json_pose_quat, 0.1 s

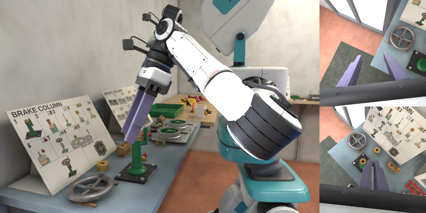R 434 92 1183, 42 24 -88, 49 -87 0, 7. L 389 404 1059, 38 18 -91, 43 -90 0, 60. Camera 226 902 1219, 17 -97 -18, -99 -17 -1
{"right": {"position": [0.434, 0.092, 1.183], "rotation": [0.064, -0.936, -0.247, -0.241], "gripper": 0.007}, "left": {"position": [0.389, 0.404, 1.059], "rotation": [0.047, -0.952, -0.217, -0.211], "gripper": 0.060}}

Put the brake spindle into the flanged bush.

{"right": {"position": [0.436, 0.097, 1.183], "rotation": [0.064, -0.936, -0.248, -0.242], "gripper": 0.000}, "left": {"position": [0.389, 0.404, 1.060]}}
